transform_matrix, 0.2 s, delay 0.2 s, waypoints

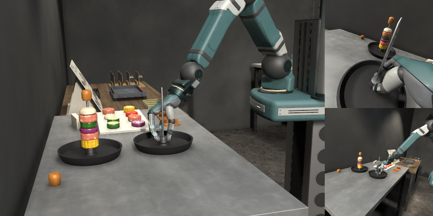R 527 374 879, -5 42 -91, 99 11 0, 8, tips 7 30 125, 21 62 126, 7 44 70. Base. Camera 536 1433 1200, -1 -98 -21, -100 2 -3
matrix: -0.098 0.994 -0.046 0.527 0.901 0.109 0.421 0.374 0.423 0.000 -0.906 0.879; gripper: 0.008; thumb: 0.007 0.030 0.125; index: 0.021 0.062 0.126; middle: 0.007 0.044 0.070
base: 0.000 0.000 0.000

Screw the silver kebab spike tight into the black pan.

matrix: -0.097 0.994 -0.044 0.527 0.901 0.106 0.420 0.374 0.422 0.001 -0.906 0.879; gripper: 0.010; thumb: 0.015 0.027 0.125; index: 0.015 0.066 0.125
